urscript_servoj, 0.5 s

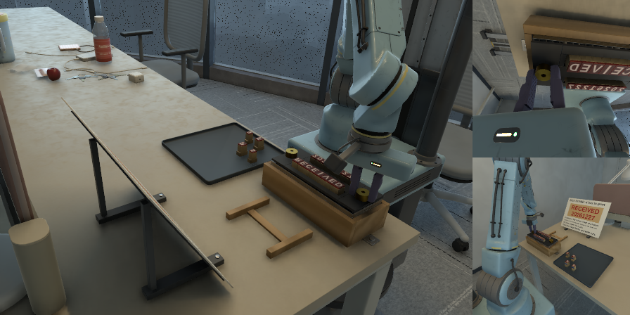R joints -20 26 25 113 -29 52 -158, 402 287 836, -1 0 -100, 31 -95 0, 23. Torso joints 371. Camera 931 608 1211, -54 -69 -49, -80 59 5
servoj([-0.3542, 0.4455, 0.4424, 1.9751, -0.4995, 0.9101, -2.7495])
rq_move(175)
set_torso([0.371])

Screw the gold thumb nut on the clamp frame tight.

servoj([-0.5448, 0.4068, 0.2175, 1.9992, -0.3504, 0.8770, -1.8243])
rq_move(188)
